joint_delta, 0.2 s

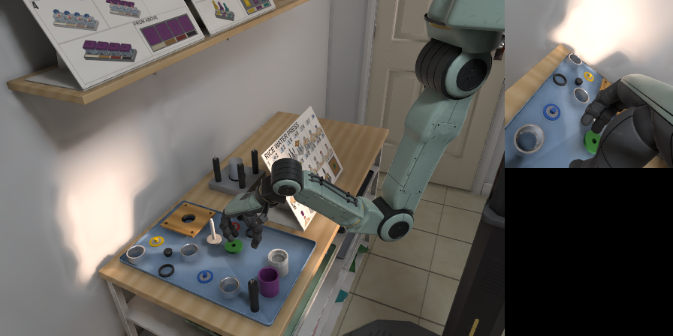R joints -50 8 123 -27 -101 33, 445 316 163, 1 -1 -100, 100 8 1, 50, tips 20 22 149, 31 91 150, 9 91 150, -13 48 80. Torso joints 680. Base. Camera -70 902 877, 53 -66 -53, -80 -59 -6

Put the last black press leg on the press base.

R435497500496492521499t500500500i500500500m500500500r500500499 B500500500
